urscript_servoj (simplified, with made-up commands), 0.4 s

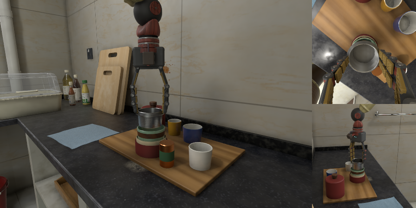R joints 15 27 24 86 -1 42 124, 628 -156 163, 0 -1 -100, 67 -75 1, 77. Torso joints 258. Camera 222 -541 281, 73 65 -19, 66 -75 -1
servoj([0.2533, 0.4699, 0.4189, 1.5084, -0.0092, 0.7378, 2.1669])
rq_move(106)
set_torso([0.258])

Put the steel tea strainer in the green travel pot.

servoj([0.2541, 0.5182, 0.4459, 1.4934, -0.0093, 0.6747, 2.1664])
rq_move(115)
